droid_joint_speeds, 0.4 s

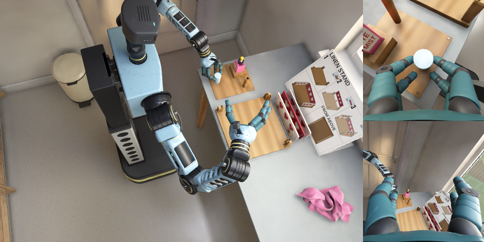R joints 16 52 53 116 -54 89 -132, 347 -335 537, 54 84 -7, 78 -47 41, 112, tips 19 -66 131, 19 66 131, -19 66 131, -19 -66 131. L joints 49 51 -79 116 -125 46 -86, 434 60 48, 28 -51 -82, -88 -48 0, 32, tips 19 24 131, 19 -24 131, -19 -21 130, -19 21 130. Torso joints 741. Base. Camera -4 -662 1475, 12 34 -93, 95 -31 1

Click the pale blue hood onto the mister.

[0.00, 0.00, 0.00, 0.00, 0.00, 0.00, 0.00, 0.00, 0.000, 0.000, 0.000, 0.000, 0.000, 0.000, 0.000, 0.000, 0.000, 0.000, 0.000, 0.000, 0.04, 0.05, 0.03, 0.08, 0.05, 0.06, 0.01, 0.86, 0.000, -0.023, -0.008, 0.000, 0.033, -0.008, 0.000, 0.032, -0.009, 0.000, -0.031, -0.009, 0.000, 0.000, 0.000, 0.000]
